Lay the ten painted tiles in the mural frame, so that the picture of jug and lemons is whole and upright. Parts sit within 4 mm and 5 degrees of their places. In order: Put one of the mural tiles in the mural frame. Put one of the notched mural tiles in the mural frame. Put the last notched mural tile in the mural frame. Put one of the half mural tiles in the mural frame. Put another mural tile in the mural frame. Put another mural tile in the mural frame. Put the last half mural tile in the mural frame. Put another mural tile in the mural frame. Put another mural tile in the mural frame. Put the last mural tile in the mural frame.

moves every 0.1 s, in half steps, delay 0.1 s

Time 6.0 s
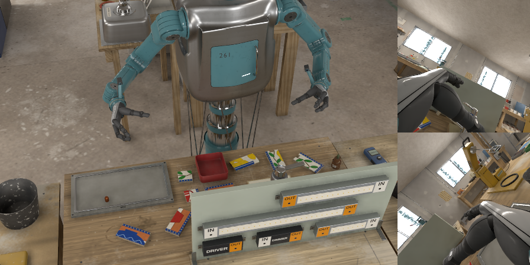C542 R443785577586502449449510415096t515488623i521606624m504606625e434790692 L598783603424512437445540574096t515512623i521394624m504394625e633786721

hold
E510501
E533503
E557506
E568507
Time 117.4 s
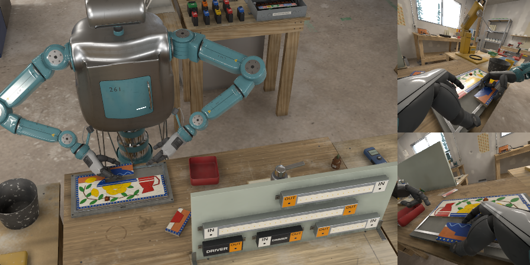C542 R420840574579557521520509402034t515513625i515580626m506545563e310788600 L455825580426565518524500597050t515498624i515409625m506457574e550760627

R500492502469500494500t500498500i500502500
R502496488480500496500t500496500i500504500m500500502
R505502473m500499506
R509500467m500500506
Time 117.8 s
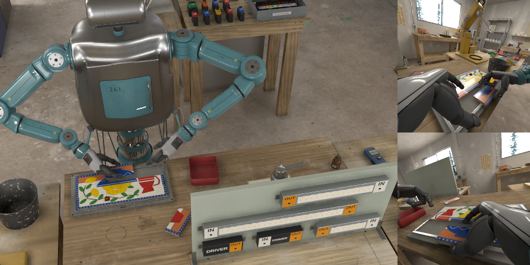C542 R420839573581557511520491402039t515510625i515583626m506544564e309793607 L454825580426565518524500597050t515498624i515409625m506457574e550760627

R506500471m500500506
R504500480t500501500m500500505
R502502488m500499504
hold
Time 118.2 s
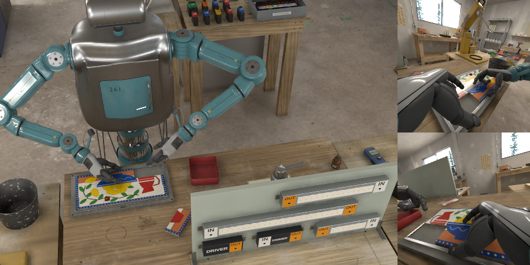C542 R421839568581557511520491402041t515508625i515585626m506544571e311793604 L455825580426565518524500597050t515498624i515409625m506457574e550760627

hold
Rm500500501
Rt499504500
hold
R500498502t499497500i500507500e499498496
R499498504t499496500e496496497
R499488506e496492499
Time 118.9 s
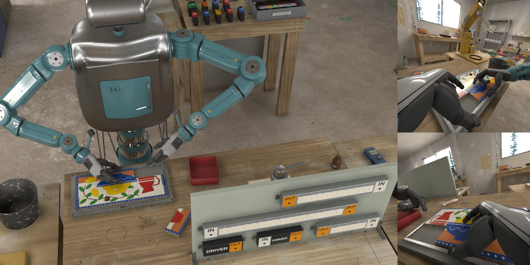C542 R421839567581557511520491402043t515507625i515586626m506543574e311793603 L454825580426565518524500597050t515498624i515409625m506457574e551760627

R499474506e493486496
R498462502e490476488
R497456493500496500500
R491458476502490502500
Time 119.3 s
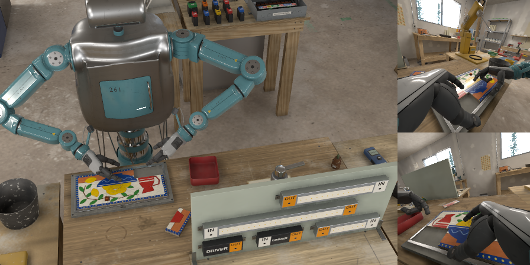C542 R421834568581557511520491402049t515503625i515591626m506543574e310790602 L454825580426565518524500597050t515498624i515409625m506457574e551761627

R479470451503480507500
R473484431502474509500
R469500422500472508500
R468504426501476506500
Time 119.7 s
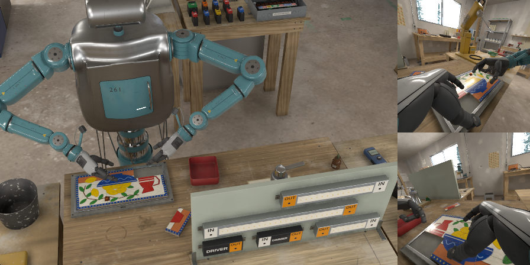C542 R417828560577560522532493406049t515503625i515591626m506543574e308777594 L454825580426565518524500597050t515498624i515409625m506457574e551760627

R471496433501478506500
R479490451501484506500
R491494476
hold
